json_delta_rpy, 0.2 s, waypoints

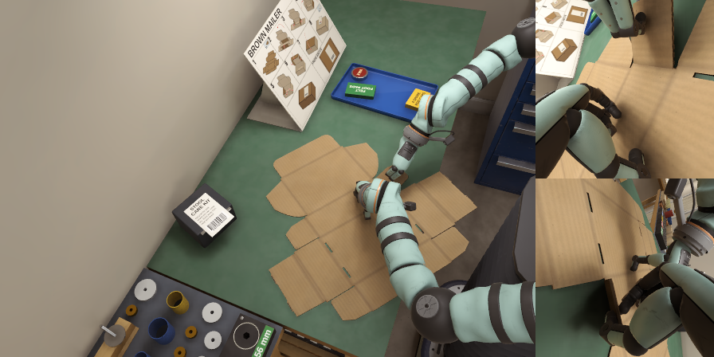R 452 -112 31, 34 2 -94, 15 99 7, 0, tips 21 25 93, 18 37 86, 6 38 52. L 500 -12 2, 11 9 -99, -56 83 1, 28, tips 13 -12 91, 13 -68 91, 5 -37 62. Base. Camera 358 588 996, 34 -49 -81, -90 -41 -13

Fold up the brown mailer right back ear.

{"right": {"position": {"x": 1.8, "y": -0.3, "z": -3.6}, "rotation": {"roll": -0.3, "pitch": -0.3, "yaw": 0.0}, "thumb": {"thumb_x": -4.2, "thumb_y": 23.1, "thumb_z": -15.1}, "index": {"index_x": 1.9, "index_y": -10.4, "index_z": -5.5}, "middle": {"middle_x": 0.0, "middle_y": 0.1, "middle_z": 0.0}}, "left": {"position": {"x": 0.1, "y": 0.5, "z": -2.3}, "rotation": {"roll": 0.2, "pitch": 0.3, "yaw": 0.1}, "grip": 0.37, "index": {"index_x": -0.6, "index_y": -2.4, "index_z": 1.5}, "middle": {"middle_x": 0.0, "middle_y": 0.0, "middle_z": 0.1}}, "base": {"forward": -0.1, "left": 0.1, "turn_left": 0.0}}
